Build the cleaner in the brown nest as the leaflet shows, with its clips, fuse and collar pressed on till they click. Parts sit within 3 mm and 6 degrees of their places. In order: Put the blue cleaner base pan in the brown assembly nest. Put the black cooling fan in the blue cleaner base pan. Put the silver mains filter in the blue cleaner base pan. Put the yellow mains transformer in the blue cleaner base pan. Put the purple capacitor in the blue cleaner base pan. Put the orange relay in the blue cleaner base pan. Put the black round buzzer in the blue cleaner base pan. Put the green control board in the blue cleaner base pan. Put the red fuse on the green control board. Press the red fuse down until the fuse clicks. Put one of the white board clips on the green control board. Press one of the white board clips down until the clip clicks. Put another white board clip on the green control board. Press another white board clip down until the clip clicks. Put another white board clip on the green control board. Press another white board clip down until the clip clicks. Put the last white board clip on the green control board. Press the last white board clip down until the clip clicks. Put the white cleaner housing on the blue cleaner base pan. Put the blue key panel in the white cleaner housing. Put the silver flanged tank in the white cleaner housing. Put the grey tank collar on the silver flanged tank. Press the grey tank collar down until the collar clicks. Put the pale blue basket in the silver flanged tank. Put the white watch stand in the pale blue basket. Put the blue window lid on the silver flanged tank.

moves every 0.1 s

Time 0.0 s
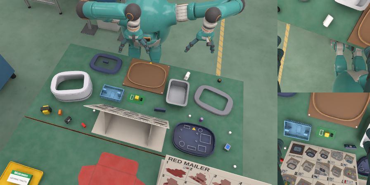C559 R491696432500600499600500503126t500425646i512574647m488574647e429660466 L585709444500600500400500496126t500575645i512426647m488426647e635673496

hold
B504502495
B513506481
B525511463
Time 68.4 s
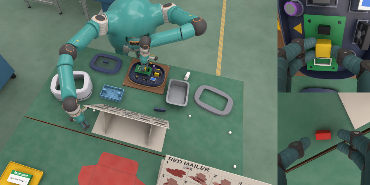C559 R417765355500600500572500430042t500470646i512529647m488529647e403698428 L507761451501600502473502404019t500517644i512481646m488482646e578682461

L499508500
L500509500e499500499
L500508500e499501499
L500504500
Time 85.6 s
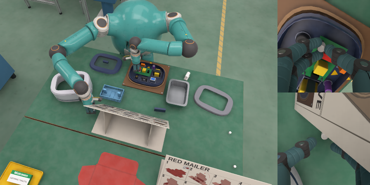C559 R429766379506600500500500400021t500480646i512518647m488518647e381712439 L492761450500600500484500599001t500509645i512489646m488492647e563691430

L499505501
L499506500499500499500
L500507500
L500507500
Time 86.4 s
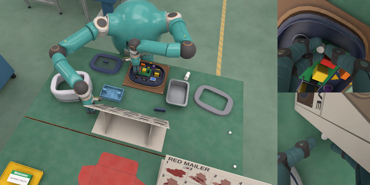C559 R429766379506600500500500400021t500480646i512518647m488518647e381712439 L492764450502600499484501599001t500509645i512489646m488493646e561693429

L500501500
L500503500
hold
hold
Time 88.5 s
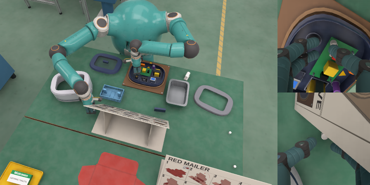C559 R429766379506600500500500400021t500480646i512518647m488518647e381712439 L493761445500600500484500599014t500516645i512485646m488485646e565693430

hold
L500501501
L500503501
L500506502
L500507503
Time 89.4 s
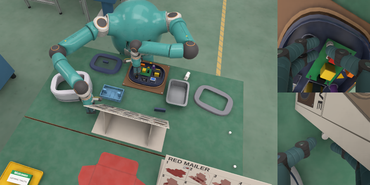C559 R429766379506600500500500400021t500480646i512518647m488518647e381712439 L493763447499600500484500599009t500512642i512485646m488485646e565694429

L500512500t500508505
R500501499 L500512499t500510506
Lt500512507
Lt500514507
R500501499t500504500i500495500m500495500 L501511498t500515507
R500505499t500505500m500494500 L501503495t500517507e500497501
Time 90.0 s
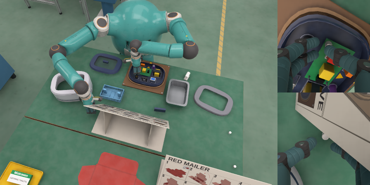C559 R429766379506600500500500400020t500481646i512518647m488518647e381712439 L493763447499600500484500599008t500510642i512485646m488485646e565694429

R501510499500500499500t500505500i500495500m500494500 L501496493t500518507
R501511500t500505500i500494500m500494500 L501493496t500516506
R500509500t500505500i500495500m500494500 L500490499
R500508500t500505500i500494500m500494500 L500487500t500495498
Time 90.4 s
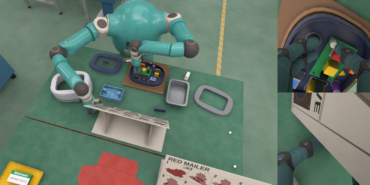C559 R430770379507600500500500400006t500487646i512511647m488510647e381714439 L493760445500600500484500599025t500527650i512485646m488485646e565692430

R500506500t500505500i500494500m500494499 L500486500t500490496
Rt500501499i500499499m500498499 L500491500t500490496
Rt500504498i500497498m500497498
Ri500498498 Lt500497499
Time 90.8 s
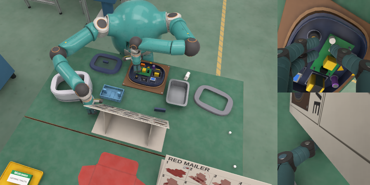C559 R430772379507600500500500400002t500489646i512509647m488508647e381715439 L493756445500600500484500599016t500518646i512485646m488485646e566690431

Rt500505498i500497499m500496499
hold
hold
R500490502 L511495498500496500500t500503500i500496500m500497500
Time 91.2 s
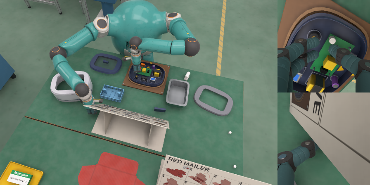C559 R430771379507600500500500400002t500489645i512509647m488507647e381715439 L493756445500600500483500599014t500516646i512485646m488485646e566690431

R501479507 L524489497500491500500
R504473523499500500500e490483511 L539481496500486500500
R506475541e482481520 L550476495500482500500
R509480553500499500500e480482525 L556473494500480500500e560488531
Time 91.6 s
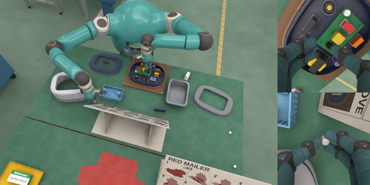C559 R432761392507600499500499400002t500489645i512509647m488507647e376708445 L512747443499600500461500592020t500519646i512481646m488482646e583685437

R514486557 L558473494501479500500e558489538
R525485552 L555473494501480499500e553489541
R537487544501499500500 L551476494500482499500
R549486529 L540481495500485499500
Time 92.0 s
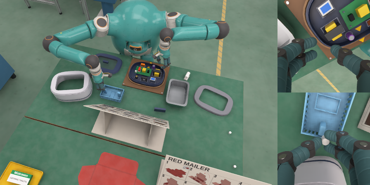C559 R444754413507600499502499400002t500489645i512509647m488507647e373704449 L535735441499600500436500577021t500519646i512481646m488482646e606682454

R557487515501499500500 L527488497501490499500
R558490507501498500500 L513494498500495499500
R552494503e543501465 L504498499
R534504502 L500500500500500500500
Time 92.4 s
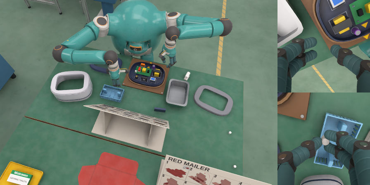C559 R468751416506600500504500400002t500489645i512509647m488507647e390706433 L540733440500600500431500573021t500519646i512481646m488482646e612682460

R517513501
R506512501 L499500500
hold
R500501500
hold
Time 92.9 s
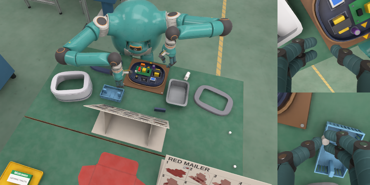C559 R470755416507600500503500400002t500489645i512509647m488507647e393708430 L540733440500600500431500573021t500519646i512481646m488482646e612682460

hold
B500502498
B499505494
B499508488
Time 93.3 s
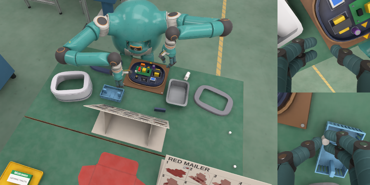C559 R470755417507600500502500400002t500489645i512509647m488507647e393708431 L540733440500600500432500574021t500519646i512481646m488482646e612682459

B499512483
B499516479
B499519475
B499522471
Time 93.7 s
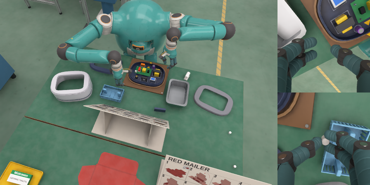C559 R470755420507600499495500400002t500489645i512509647m488507647e394708439 L541733438500600500437500578021t500519646i512481646m488482646e614682453

B498525467
B498528463
B498530459
B499532457
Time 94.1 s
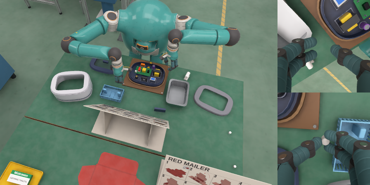C559 R470755425507600499484500401002t500489645i512509647m488507647e397708452 L543733434500600500447500585021t500519646i512481646m488482646e617682442

B499534454
B499535452
B498536451
B498538449
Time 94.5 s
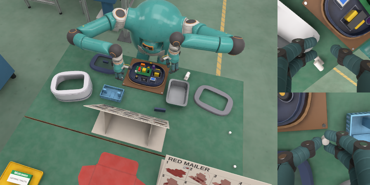C559 R471755430507600498471500404002t500489645i512509647m488507647e402708468 L544733430500600500458500591021t500519646i512481646m488482646e619682426

B498539448
B498539448
B499539448
B499538448
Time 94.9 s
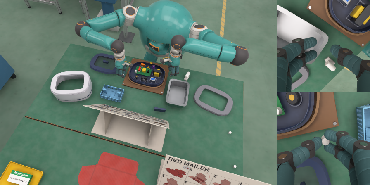C559 R473755437506600497455500411002t500489645i512509647m488507647e411708484 L546733424500600500475500597021t500519646i512481646m488482646e618682409

B498537449
B498537450
L500500500 B498536452
B499534455
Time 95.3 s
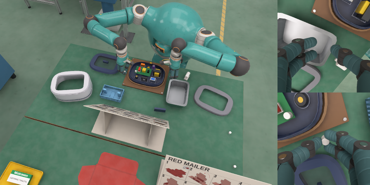C559 R476755442505600496442500419002t500489645i512509647m488507647e422708499 L546733419500600500490500599021t500519646i512481646m488482646e615682393

B499532457
B499529460
B498527463
B498524467
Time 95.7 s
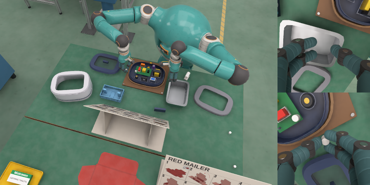C559 R478755446505600495433500426002t500489645i512509647m488507647e432708509 L545733414500600500502500600021t500519646i512481646m488482646e611682380

B498522471
B499518476
B499515480
B499512484
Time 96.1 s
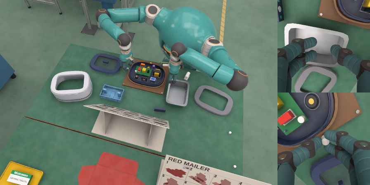C559 R480755448505600495428500431002t500489645i512509647m488507647e439708515 L544733412500600500509500600021t500519646i512481646m488482646e607682372

B499508489
B500504494
hold
hold
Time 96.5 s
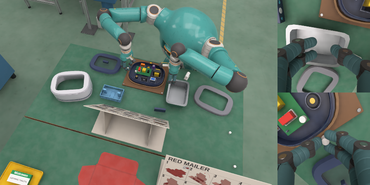C559 R480755449504600495426500432002t500489645i512509647m488507647e441708517 L544733411500600500510500599021t500519646i512481646m488482646e606682370

hold
hold
R512501498 L507502491500496500500
R526502497 L514505480500490500500
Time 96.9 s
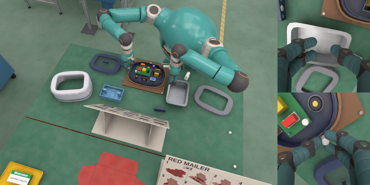C559 R484755449505600495427500432002t500489645i512509647m488507647e441708515 L546734409500600500506500600021t500519646i512481646m488482646e608682370

R543503494500499500500 L523509468500484500500
R555504492500498500500 L530511458500480500500
R559505492 L534513453500478500500
R555505493500499500500 L535513451500476500500
